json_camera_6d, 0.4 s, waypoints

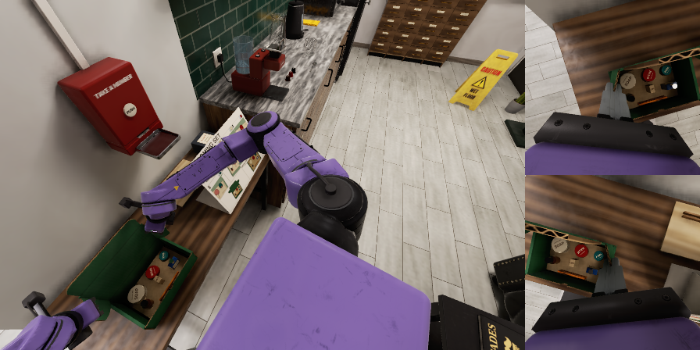R -357 177 676, -42 52 74, -4 -83 56, 2. L -460 366 535, -32 32 89, 75 -49 44, 2. Base. Head -59 53. Camera 839, 0 -61 -80
{"right": {"position": [-0.357, 0.177, 0.676], "rotation": [-0.909, -0.207, -0.362, -0.036, -0.827, 0.561], "gripper": 0.002}, "left": {"position": [-0.460, 0.366, 0.535], "rotation": [-0.579, -0.811, 0.086, 0.751, -0.491, 0.441], "gripper": 0.002}, "base": [0.000, 0.000, 0.000], "head": [-1.030, 0.920]}

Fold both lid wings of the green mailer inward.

{"right": {"position": [-0.349, 0.196, 0.674], "rotation": [-0.826, -0.509, -0.244, 0.308, -0.769, 0.560], "gripper": 0.000}, "left": {"position": [-0.442, 0.365, 0.545], "rotation": [-0.750, -0.647, -0.140, 0.487, -0.683, 0.544], "gripper": 0.000}, "base": [0.000, 0.000, -0.001], "head": [-1.029, 0.920]}
